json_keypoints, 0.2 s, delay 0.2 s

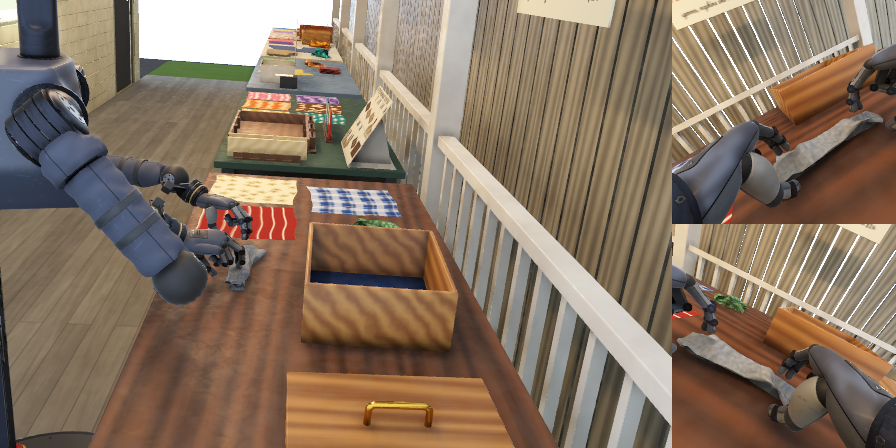R 414 14 44, 44 18 -88, 89 -19 41, 45, tips 15 17 124, 24 76 125, 6 77 126, -10 40 65, -21 39 59. L 463 182 47, 28 -41 -87, -82 37 -43, 45, tips 15 -17 124, 24 -77 126, 6 -77 125, -10 -40 65, -21 -39 59. Base. Camera 152 -1453 686, 32 89 -33, 95 -31 8
{"right": {"points": [361.8, -7.2, 149.4, 385.3, 20.0, 30.4, 443.5, 7.7, 56.9], "thumb": [14.7, 16.6, 124.5], "index": [23.6, 76.3, 125.3], "middle": [6.5, 77.0, 125.5], "ring": [-9.8, 40.3, 65.3], "little": [-21.2, 38.6, 59.0]}, "left": {"points": [430.2, 230.7, 151.7, 436.5, 193.6, 33.1, 490.2, 169.7, 61.4], "thumb": [14.8, -16.8, 124.4], "index": [23.5, -76.9, 125.8], "middle": [6.3, -77.1, 125.4], "ring": [-9.6, -40.2, 65.3], "little": [-21.3, -38.9, 58.9]}, "base": [0.0, 0.0, 0.000]}

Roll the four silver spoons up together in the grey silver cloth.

{"right": {"points": [391.0, -6.4, 178.7, 389.2, 25.8, 58.5, 451.8, 10.2, 71.4], "thumb": [15.1, 16.4, 124.6], "index": [23.8, 76.6, 124.9], "middle": [6.4, 77.1, 125.2], "ring": [-9.9, 40.1, 66.3], "little": [-20.9, 38.6, 59.2]}, "left": {"points": [455.0, 217.7, 182.6, 437.0, 190.6, 62.5, 496.0, 166.4, 76.9], "thumb": [14.8, -16.7, 124.5], "index": [24.2, -76.9, 125.8], "middle": [6.2, -76.7, 125.5], "ring": [-9.6, -40.0, 66.5], "little": [-21.0, -38.9, 59.0]}, "base": [0.1, 0.0, 0.000]}
